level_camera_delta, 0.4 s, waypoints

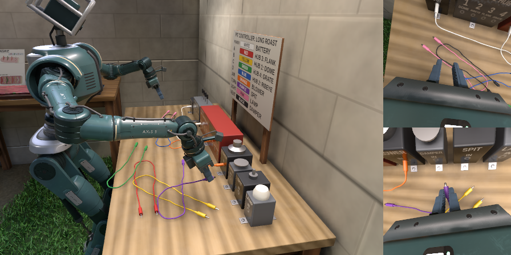R 61 498 735, 38 91 16, 37 1 -93, 10. L -173 443 1477, 40 91 6, 17 0 -99, 26. Base. Camera 579, 0 40 92, 100 -1 0

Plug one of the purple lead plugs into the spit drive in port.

R552524462500523500490 L499500499500501500500 B500501500
